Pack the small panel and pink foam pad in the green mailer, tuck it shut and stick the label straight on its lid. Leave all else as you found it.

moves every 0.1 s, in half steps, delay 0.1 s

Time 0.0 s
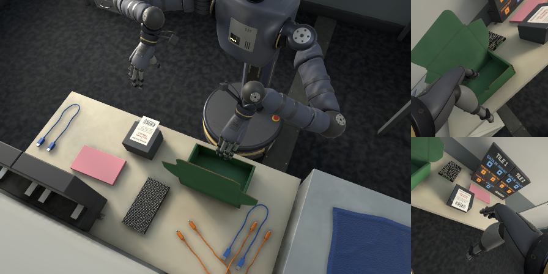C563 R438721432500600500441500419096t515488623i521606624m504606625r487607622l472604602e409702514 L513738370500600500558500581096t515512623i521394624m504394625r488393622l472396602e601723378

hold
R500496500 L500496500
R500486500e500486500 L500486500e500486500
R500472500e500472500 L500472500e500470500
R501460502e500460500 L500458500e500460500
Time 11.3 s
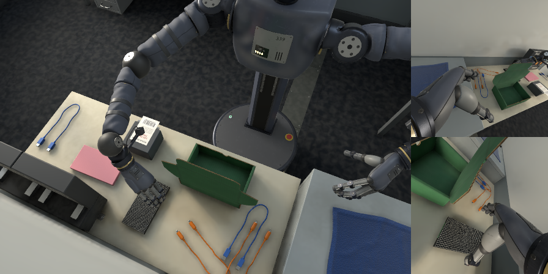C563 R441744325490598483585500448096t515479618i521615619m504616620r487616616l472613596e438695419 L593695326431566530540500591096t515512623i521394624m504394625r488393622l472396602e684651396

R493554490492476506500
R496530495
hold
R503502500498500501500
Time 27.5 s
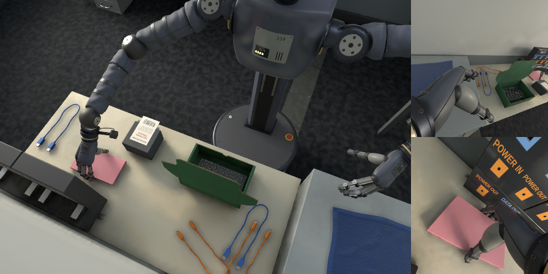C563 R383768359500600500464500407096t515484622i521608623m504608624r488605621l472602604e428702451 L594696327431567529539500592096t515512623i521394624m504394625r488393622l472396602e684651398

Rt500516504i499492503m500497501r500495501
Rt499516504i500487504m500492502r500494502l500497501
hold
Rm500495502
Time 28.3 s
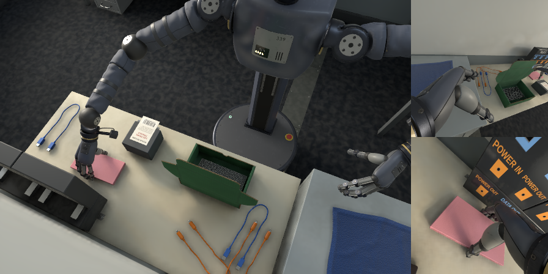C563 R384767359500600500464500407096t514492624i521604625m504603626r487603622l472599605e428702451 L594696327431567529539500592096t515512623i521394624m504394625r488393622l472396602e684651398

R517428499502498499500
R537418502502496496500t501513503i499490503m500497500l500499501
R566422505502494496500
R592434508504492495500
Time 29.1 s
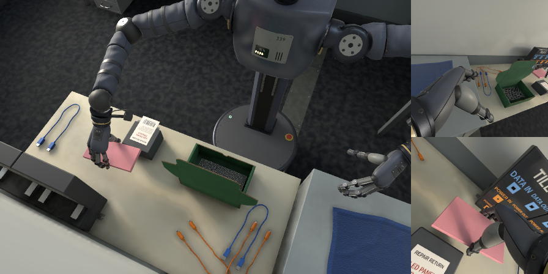C563 R412742363503600502471503404092t515495625i521602625m504601626r487602622l472598606e424692465 L594696327431567529539500592096t515512623i521394624m504394625r488393622l472396602e684651398

R630490522501492502500m500498500r500499500e498486527
R631494521500492503500
R631496516498494504500
R631498511496498505500
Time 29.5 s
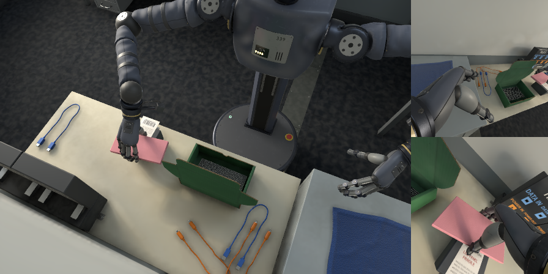C563 R438740368501600502476502403090t515496625i521602626m504600626r487601622l472598606e424692467 L594696327431567529539500592096t515512623i521394624m504394625r488393622l472396602e684651398

R631500501495500506500
R630502489493502508500
R627502476492504509500
R623504464490506507500e537560409
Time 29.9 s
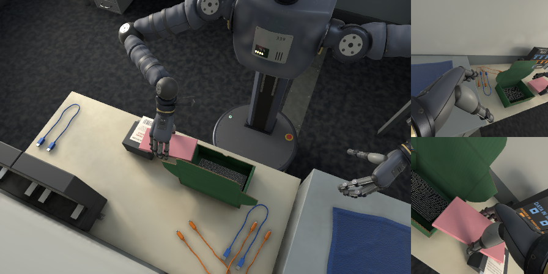C563 R465739368495600497475496403089t515496625i521601626m504600626r487601622l472598606e428703454 L594696327432567529539500592096t515512623i521394624m504394625r488393622l472396602e684651398

R618508450488510504500t500508501i500492502m500498501r500499500e549558402
R614510441487510502500e562556403
R606514434486510501500e568548411
R596518434486512501500t500509501r500499500
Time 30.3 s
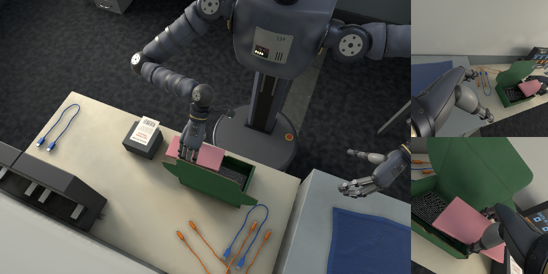C563 R490741357492599489469487406088t515497625i521600626m504599626r487600622l472598606e442715430 L594696327432567529539500592096t515512623i521394624m504394625r488393622l472396602e684651398

R574518446489510498500
R549518462490508497500
R523512480
R508506494
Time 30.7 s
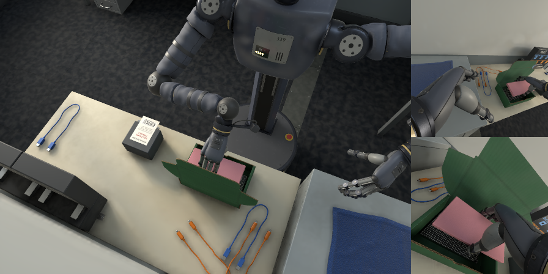C563 R503744346492598482462480410087t514498625i521600626m504599626r487600622l472598606e453721421 L594696326431567529539500592096t515512623i521394624m504394625r488393622l472396602e684651398

hold
R503502500
hold
hold
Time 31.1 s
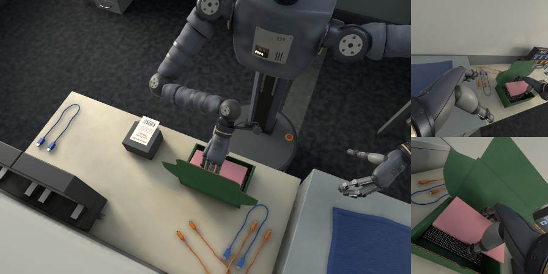C563 R504744346492598481462479410086t514498625i521600626m504599626r487600622l472598606e453721421 L594696327431567529539500592096t515512623i521394624m504394625r488393622l472396602e684651398

hold
R500504500
hold
hold
hold
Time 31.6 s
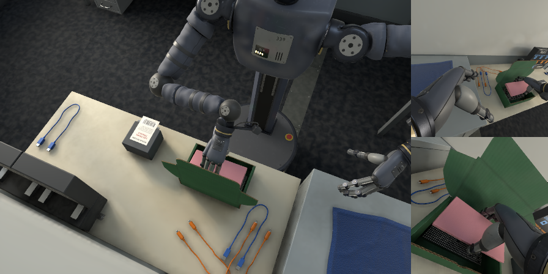C563 R503745346492598481462479410086t514498625i521600626m504599626r487600622l472598606e453721421 L594696327431567529539500592096t515512623i521394624m504394625r488393622l472396602e684651398

R501528494508500497500
R500556493515500493500
R497570492520500493500t501509501m500498500r500499500l500499501e495508516
R498570494521500491500e495506514
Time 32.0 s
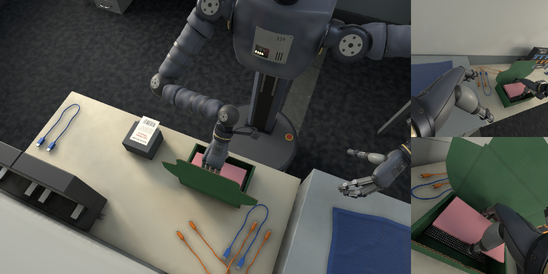C563 R503754346496599490462489408086t514498625i521600626m504599626r488599622l472598606e454723422 L594696327431567529539500592096t515512623i521394624m504394625r488393622l472396602e684651398

R499558496517500492500e497506512
R502540496511502494500
R500520497506500498500
R502506499502500499500
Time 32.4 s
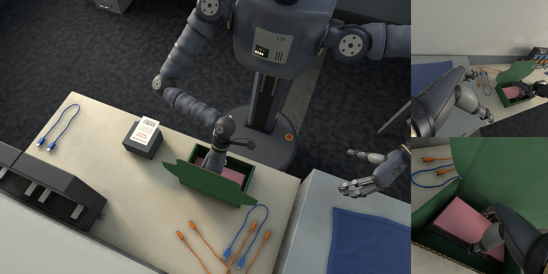C563 R503763345500600500461500408085t515499625i521600626m504599626r488599622l473596607e455724422 L594696327431567529539500592096t515512623i521394624m504394625r488393622l472396602e684651398

hold
hold
Rt501506501i500495501r500499500l500501500
Rt500502500i500498500m500499500
Rt500499500i500501500m500501500r500501500
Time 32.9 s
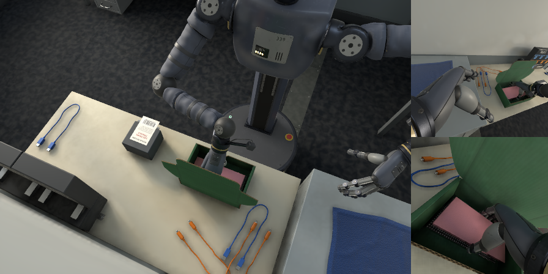C563 R503763345500600500461500408085t515498625i521599626m504599626r488599622l473596607e455724423 L594696327431567529539500592096t515512623i521394624m504394625r488393622l472396602e684651398

Rt500498500i500503499m500503500r500503500l500502499
Rt500497500i500504499m500504500r500504500l500503499
Rt500497500i500504498m500505500r500505500l500504498
Rt500487495i500511494m500510496r500512496l500512492
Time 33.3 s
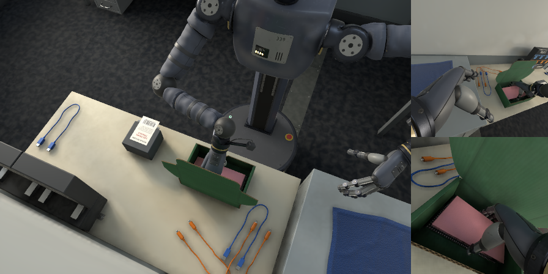C563 R503763345500600500461500408094t515494625i521604625m504603626r487603622l472599605e455724423 L594696327431567529539500592096t515512623i521394624m504394625r488393622l472396602e684651398

Rt500487495i500509495m500509496
Rt500490496i500505498r500507497l499510493
Rt500496498i500501500m500506498
Rm501505498l499504498
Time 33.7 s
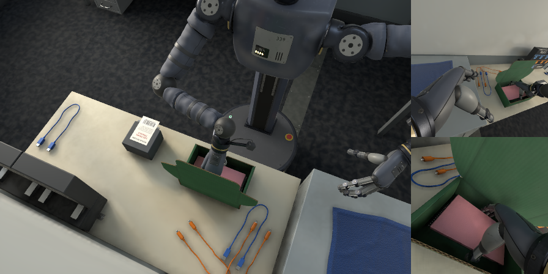C563 R503763345500600500461500408096t515482620i521612621m504610623r487613618l473608600e455724423 L594696327431567529539500592096t515512623i521394624m504394625r488393622l472396602e684651398

Rm501505498l499504497
Rt500499499l499502498
Rt500498499m500504498
hold
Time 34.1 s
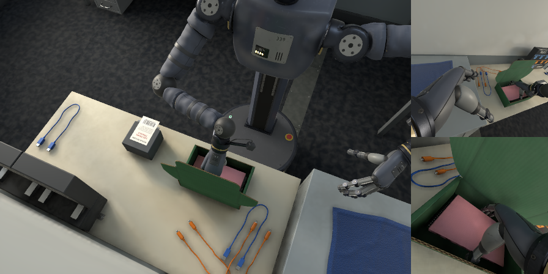C563 R503763345500600500461500408096t515484620i521612621m504612622r487613618l472610598e455724423 L594696327431567529539500592096t515512623i521394624m504394625r488393622l472396602e684651398

R502498499t501497499
R503478500492500503500t501496499m500504499l500500501
R504454502485500507500
R506434505480500510500t500495498
R506426508477500510500m499503499
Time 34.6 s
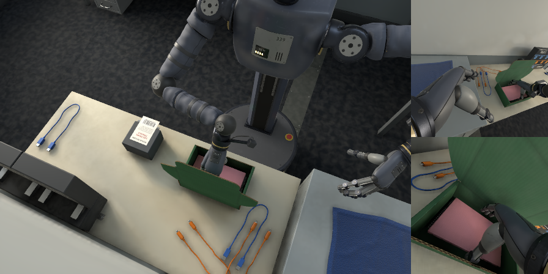C563 R503756345497600492461492408096t516483620i521612621m504614621r487613618l472611598e454723422 L594696327432567529539500592096t515512623i521394624m504394625r488393622l472396602e684651398

R503430510478500507500e474480509
R495438514482500503500t500499500m500498501
R478440527490500490500t500502501m500497501
R456440541497498480500
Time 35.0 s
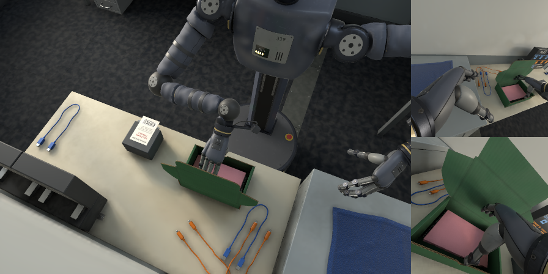C563 R502741348494597478461477411096t515479619i521612621m504615621r487613618l472610598e449720424 L594696327431567529539500592096t515512623i521394624m504394625r488393622l472396602e684651398

R436436551501498472500
R423432554503496468500e412444612
R414432545502496466500e415428625
R405434534502496466500
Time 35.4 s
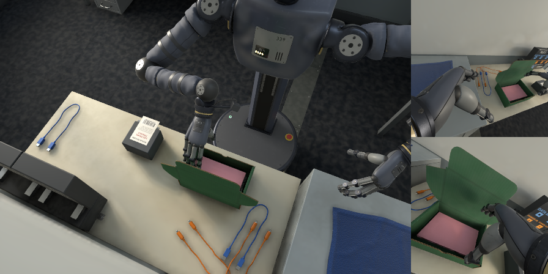C563 R488727358515596478459486410096t515481619i521612621m504613622r487613618l472610598e433709443 L594696327431567529539500592096t515512623i521394624m504394625r488393622l472396602e684651398

R398440518502496466500
R392448504498494464500
R388456492494494462500
R384462483493496460500
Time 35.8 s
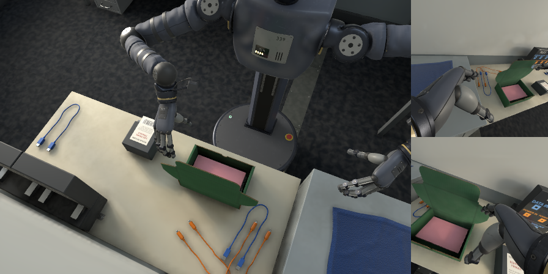C563 R466714362540589479461496408096t515481619i521612621m504613622r487613618l472610598e425696465 L594696327431567529539500592096t515512623i521394624m504394625r488393622l472396602e684651398

R387470480490498460500
R394474483487500462500
R416482489487502470500
R444488492490502477500
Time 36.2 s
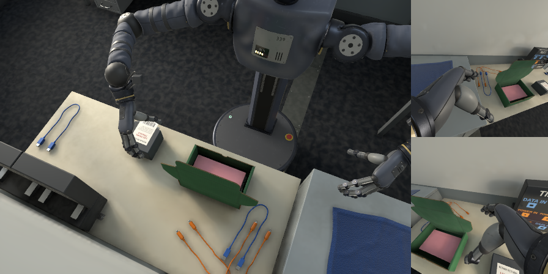C563 R443706358563573473461499408096t515481619i521612621m504613622r487613618l472610598e425694470 L594696327431567529539500592096t515512623i521394624m504394625r488393622l472396602e684651398

R474496495496500488500
hold
hold
hold
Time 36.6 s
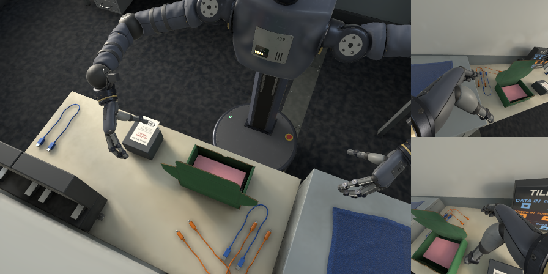C563 R438705357568567471461500408096t515481619i521612621m504613622r487613618l472610598e425695470 L594696327431567529539500592096t515512623i521394624m504394625r488393622l472396602e684651398

hold
hold
hold
R506500498
hold
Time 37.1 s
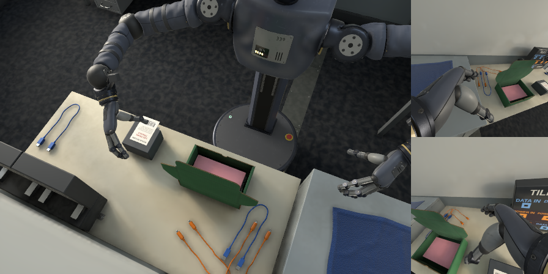C563 R438705357568567471461500408096t515481619i521612621m504613622r487613618l472610598e425695470 L594696327432567529539500592096t515512623i521394624m504394625r488393622l472396602e684651398

hold
R503502498
hold
Lm500501500
Li498500500m500515500r500508501l500502501
Li496500500m500547485r500538496l502520507
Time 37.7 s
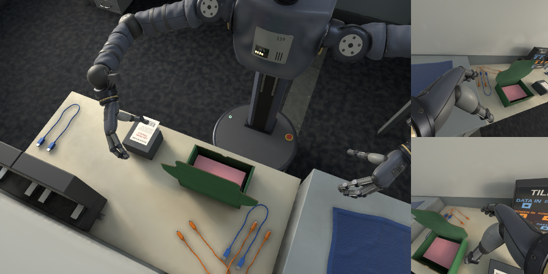C563 R438705357568567471461500408096t515481619i521612621m504613622r487613618l472610598e425695470 L594696327431567529539500592096t515512623i521394624m504398625r488395622l472396603e684651398

Li495500500m501555465r502563471l505551498
Lm502541453r502553450l507562471
Li498500500m502517465r502525452l505541452
Lr501504473l502514464
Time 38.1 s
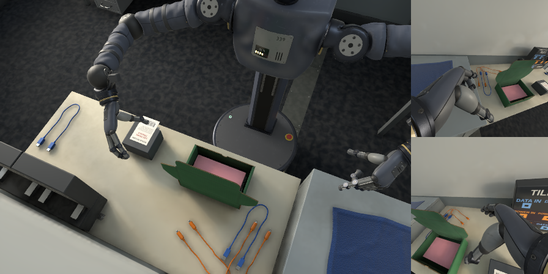C563 R438705357568567471461500408096t515481619i521612621m504613622r487613618l472610598e425695470 L594696327431567529539500592072t515512623i516396624m506455580r490460576l479462578e684651398

Ll500500485
Lm500500498l500498496
Rt500501500m500498500 Lm500500499r500500499l500499497
Rt500502501i498498501m500483501r500491502l500498501 Ll500499497
Rt500504502i496496502m500452490r500460499l501479508
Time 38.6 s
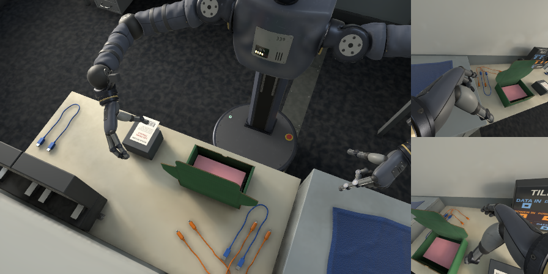C563 R438705357568567471461500408096t515482619i521612621m504611622r487613618l472610598e425695470 L594696327431567529539500592072t515512623i515394624m506456574r490460566l478461561e684651398

Rt500506503i495495502m502440468r502433474l505445501 Ll501500499
Ri496496502m503453455r502443453l507434473
Rr503471453l506455455
Rm501494484l503484465
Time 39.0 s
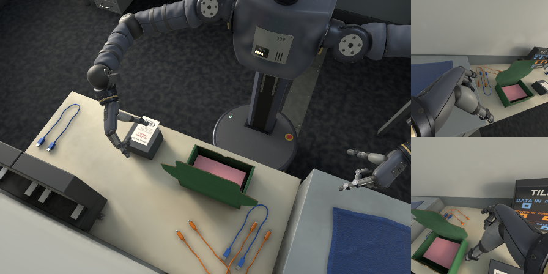C563 R438705357568567471461500408074t515487622i516607623m506546584r489542584l477544587e425695470 L594696327431567529539500592072t515512623i515394624m506456574r490460566l479461560e684651398

Rm500499494
Ri500499500
Rr500500498l501500498
hold
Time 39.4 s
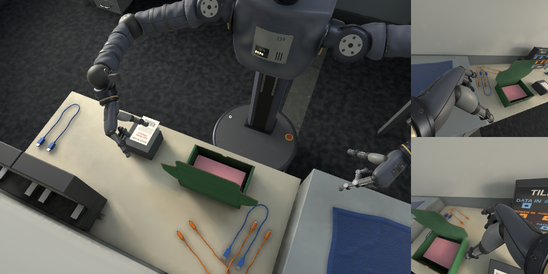C563 R438705357568567471461500408071t515488623i515605624m506544574r490540568l479538563e425695470 L594696327431567529539500592072t515512623i515394624m506456574r490460566l479461560e684651398

Rt500506502i500495502l500501497 L503504500t500498501i500502501
R519496488497500500500t500517502i500483502 L482506493501502502500t500489502i500510502e499518478
R539492475493502498500t500517501i500483501 L453508488501506504500t500488501i500512501e495544454
R564488459489502496500 L420510481499506508500t500487501i500511500
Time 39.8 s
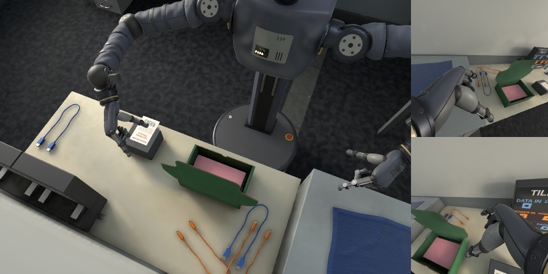C563 R440704356568566470461498408055t515499625i515593626m506544574r490540566l478539560e425696468 L591696326431566530540500591063t515507624i515402626m506456574r490460566l479461560e684656393

R581484448485504494500t500510500i500491500 L397514478498506511500t500492500i500506499
R589478445483504491500t500503500i500498500 L383512478495502514500i500509499e457660407
R590480449482504489500t500508500i500493500m500500499r500500499l501500499 L380510478494496515500t500497498i500511500e435664411
R574482459484502489500t500504500m500499500r501500500 L377504483491492514500t500491499i500511500e416634416
